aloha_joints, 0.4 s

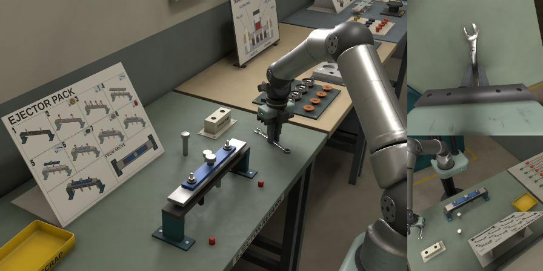R joints 46 50 6 79 -6 51 -10, 498 -416 13, 0 0 -100, -47 -88 0, 13. Torso joints 516. Camera 11 841 795, 44 -74 -50, -86 -52 1
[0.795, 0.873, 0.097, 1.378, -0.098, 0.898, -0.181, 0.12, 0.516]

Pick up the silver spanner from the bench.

[0.796, 0.857, 0.097, 1.380, -0.096, 0.911, -0.182, 0.00, 0.516]
